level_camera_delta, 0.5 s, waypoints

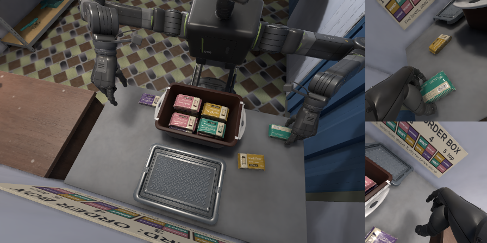R -243 475 339, 0 100 0, -27 0 -96, 46, tips 15 5 125, 15 88 125, 6 43 74, -10 40 66, -21 39 59. L 404 642 240, 0 100 0, 28 0 96, 46, tips 15 -5 124, 15 -88 125, 6 -43 74, -10 -40 66, -21 -39 59. Base. Camera 666, -3 90 42, 100 4 0

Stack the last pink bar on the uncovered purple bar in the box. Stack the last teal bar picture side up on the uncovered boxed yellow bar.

R529489488502509475499t500500500i500500500m500500499r500500500l500500499 L500501500500500500475t500488500i500513500m500500500r500499499l500500500 B500500500
